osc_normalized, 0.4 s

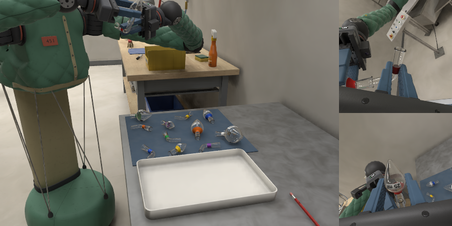R 724 -39 439, 27 94 -20, 78 -34 -53, 35. L 661 -28 376, -10 -98 -19, -28 22 -94, 13. Camera 1406 -650 488, -61 69 -39, 75 66 0

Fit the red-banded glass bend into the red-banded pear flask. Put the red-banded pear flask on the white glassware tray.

[0.000, 0.000, 0.000, 0.000, 0.000, 0.000, 1.00, 0.030, -0.002, 0.048, 0.000, 0.000, 0.000, 1.00]
